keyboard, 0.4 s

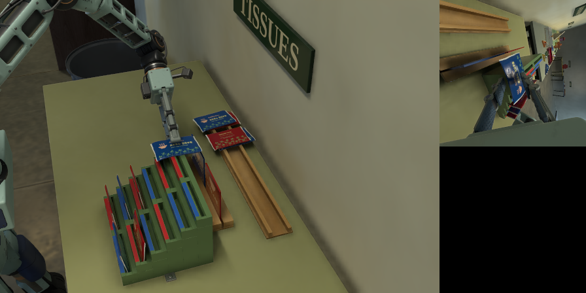R -127 810 1084, 26 57 -78, 18 -82 -54, 42. Base. Camera 971, 0 61 79, 100 1 0

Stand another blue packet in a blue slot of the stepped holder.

> d2 r4 s13
